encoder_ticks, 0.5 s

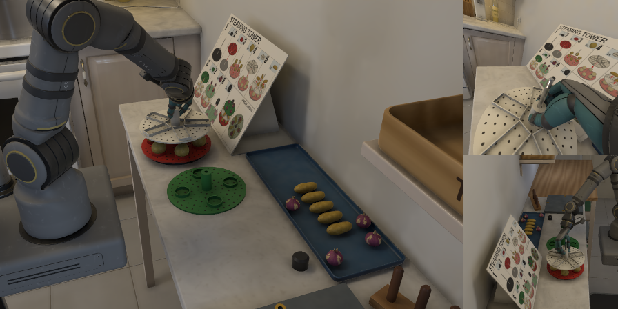R joints 41 15 67 127 54 23 -54, 370 267 112, -28 37 -89, 78 63 2, 16, tips 13 24 104, 17 52 105, 3 53 106. Torso joints 524. Base. Camera 145 -779 639, 29 80 -53, 94 -34 1
2509,2222,2814,3494,2660,2306,1434,16,13,24,104,17,52,105,3,53,106,524,0,0,2048

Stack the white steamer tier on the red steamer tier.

2504,2240,2811,3497,2654,2289,1429,1,14,39,100,18,43,103,4,47,103,524,0,0,2048
